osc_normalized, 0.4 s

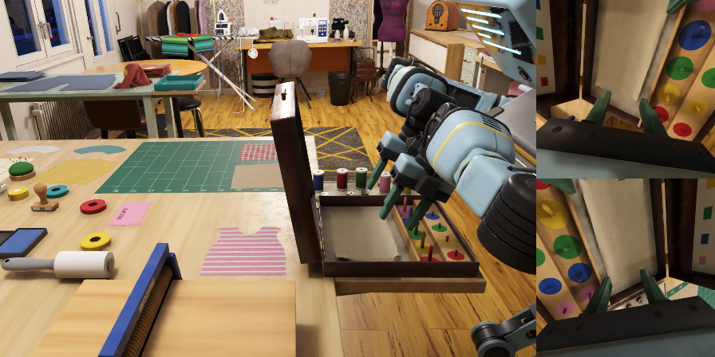R 470 -42 89, 44 1 -90, 90 3 44, 50. L 462 94 86, 42 1 -91, -91 -2 -42, 50. Base. Camera 644 900 523, 9 -91 -40, -100 -8 -3

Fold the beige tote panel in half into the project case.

[0.061, 0.000, 0.174, -0.008, 0.244, -0.012, 0.10, 0.064, 0.002, 0.181, -0.011, 0.238, 0.000, 0.09, 0.000, 0.000, 0.000]
